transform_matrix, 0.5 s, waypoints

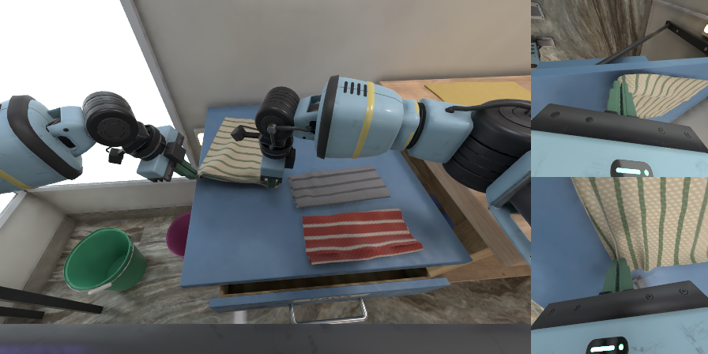R 528 -16 145, 4 3 -100, 99 -13 3, 2. L 533 187 168, 19 -33 -92, 97 -10 24, 1. Base. Head 0 52. Camera 207 0 571, 62 0 -79, 0 -100 0
right matrix: 0.131 0.991 0.038 0.528 0.991 -0.132 0.032 -0.016 0.037 0.034 -0.999 0.145; gripper: 0.002
left matrix: 0.175 0.966 0.192 0.533 0.938 -0.104 -0.331 0.187 -0.299 0.238 -0.924 0.168; gripper: 0.001
base: 0.000 0.000 0.000
head: 0.000 0.906

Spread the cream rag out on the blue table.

right matrix: -0.016 0.999 0.041 0.502 0.999 0.015 0.038 -0.022 0.038 0.042 -0.998 0.144; gripper: 0.003
left matrix: 0.033 0.984 0.174 0.479 0.959 0.018 -0.283 0.186 -0.281 0.176 -0.943 0.156; gripper: 0.000
